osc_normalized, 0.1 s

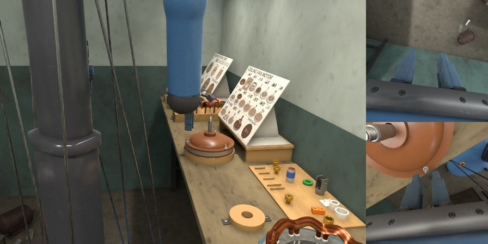R 446 -41 124, 0 1 -100, -95 -30 -1, 21. L 347 458 216, 19 18 -97, -67 74 0, 40. Base. Camera -520 -591 515, 81 49 -32, 52 -85 2

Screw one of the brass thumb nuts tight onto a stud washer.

[-0.001, -0.093, 0.011, 0.001, -0.001, -0.067, 0.15, 0.000, 0.000, 0.000, 0.000, 0.000, 0.000, 0.15, 0.000, 0.000, 0.000]
